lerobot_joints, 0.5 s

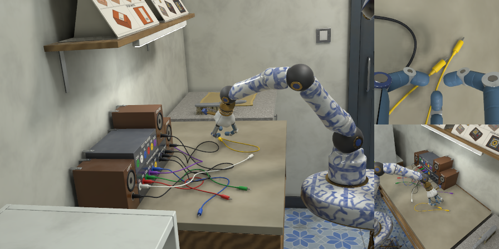R joints -46 34 -62 98 6 42 108, 592 -100 46, 30 -46 -84, -50 -82 27, 24, tips 0 -20 133, 17 10 132, -18 10 133. Torso joints 380. Base. Camera 51 1666 687, 35 -89 -30, -93 -34 -8
{"j1.pos": -46.1, "j2.pos": 34.2, "j3.pos": -61.6, "j4.pos": 97.7, "j5.pos": 6.1, "j6.pos": 42.0, "j7.pos": 108.4, "grip.pos": 17, "thumb_x.pos": 0.0, "thumb_y.pos": -20.4, "thumb_z.pos": 132.8, "index_x.pos": 17.2, "index_y.pos": 9.8, "index_z.pos": 132.3, "middle_x.pos": -17.6, "middle_y.pos": 10.2, "middle_z.pos": 132.8, "t1.pos": 380.0, "forward.pos": 0.0, "left.pos": 0.0, "turn_left.pos": 0.0}

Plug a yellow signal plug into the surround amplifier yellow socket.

{"j1.pos": -44.5, "j2.pos": 34.9, "j3.pos": -60.7, "j4.pos": 97.3, "j5.pos": 6.7, "j6.pos": 41.4, "j7.pos": 107.7, "grip.pos": 17, "thumb_x.pos": 0.0, "thumb_y.pos": -20.6, "thumb_z.pos": 133.3, "index_x.pos": 17.4, "index_y.pos": 9.8, "index_z.pos": 132.2, "middle_x.pos": -17.6, "middle_y.pos": 9.9, "middle_z.pos": 132.7, "t1.pos": 380.0, "forward.pos": 0.0, "left.pos": 0.0, "turn_left.pos": 0.0}
